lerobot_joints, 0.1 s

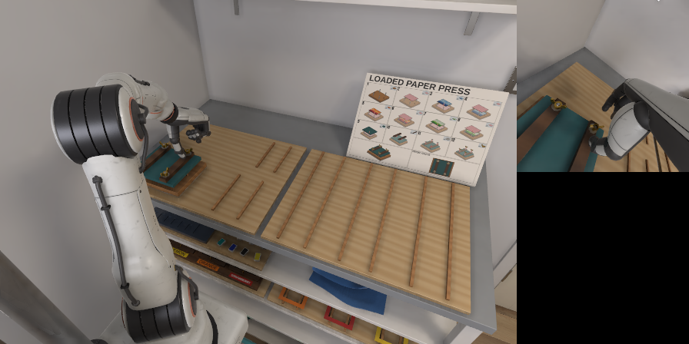R joints -38 9 109 -51 43 54, 576 311 102, 3 0 -100, 100 -1 3, 45, tips 22 20 174, 21 112 176, 9 62 105, -14 57 94, -30 55 84. Torso joints 444. Base. Camera -103 -316 742, 66 36 -66, 44 -90 -5
{"j1.pos": -37.6, "j2.pos": 8.7, "j3.pos": 109.1, "j4.pos": -50.7, "j5.pos": 42.8, "j6.pos": 53.8, "grip.pos": 33, "thumb_x.pos": 22.0, "thumb_y.pos": 20.3, "thumb_z.pos": 174.5, "index_x.pos": 21.1, "index_y.pos": 111.7, "index_z.pos": 176.0, "middle_x.pos": 8.9, "middle_y.pos": 61.7, "middle_z.pos": 105.4, "ring_x.pos": -13.9, "ring_y.pos": 57.0, "ring_z.pos": 93.5, "little_x.pos": -30.1, "little_y.pos": 55.5, "little_z.pos": 84.5, "t1.pos": 443.6, "forward.pos": 0.0, "left.pos": 0.0, "turn_left.pos": 0.0}

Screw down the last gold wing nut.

{"j1.pos": -37.3, "j2.pos": 9.0, "j3.pos": 108.8, "j4.pos": -50.5, "j5.pos": 42.6, "j6.pos": 53.5, "grip.pos": 33, "thumb_x.pos": 22.2, "thumb_y.pos": 20.4, "thumb_z.pos": 174.3, "index_x.pos": 21.2, "index_y.pos": 111.6, "index_z.pos": 176.1, "middle_x.pos": 8.9, "middle_y.pos": 61.7, "middle_z.pos": 105.5, "ring_x.pos": -14.0, "ring_y.pos": 57.0, "ring_z.pos": 93.4, "little_x.pos": -29.9, "little_y.pos": 55.7, "little_z.pos": 84.2, "t1.pos": 443.6, "forward.pos": 0.0, "left.pos": 0.0, "turn_left.pos": 0.0}
